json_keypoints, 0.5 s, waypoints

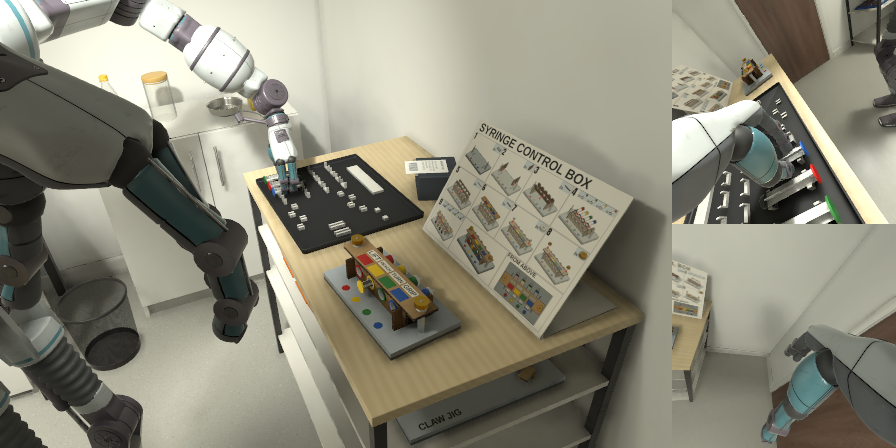R 591 -364 534, 0 0 -100, 100 0 0, 119, tips 21 -14 152, 30 130 154, 6 130 155. L 391 667 34, 1 0 -100, -52 85 -1, 13, tips 22 -40 153, 33 -74 155, 10 -74 155. Base. Camera 770 -581 729, -16 82 -54, 99 15 -7
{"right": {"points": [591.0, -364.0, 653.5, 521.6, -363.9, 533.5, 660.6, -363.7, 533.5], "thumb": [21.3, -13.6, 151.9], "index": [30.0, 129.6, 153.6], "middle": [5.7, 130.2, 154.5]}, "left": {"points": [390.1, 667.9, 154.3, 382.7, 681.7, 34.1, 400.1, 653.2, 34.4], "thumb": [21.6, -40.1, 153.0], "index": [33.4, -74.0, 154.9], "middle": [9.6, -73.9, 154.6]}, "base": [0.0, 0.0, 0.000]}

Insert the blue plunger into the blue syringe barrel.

{"right": {"points": [590.7, -364.2, 654.0, 521.3, -364.0, 534.0, 660.3, -363.9, 534.1]}, "left": {"points": [392.5, 661.1, 218.7, 388.6, 669.4, 98.6, 399.3, 652.0, 98.8], "thumb": [22.3, -49.4, 150.4], "index": [32.6, -69.6, 153.6], "middle": [9.0, -69.9, 153.1]}}
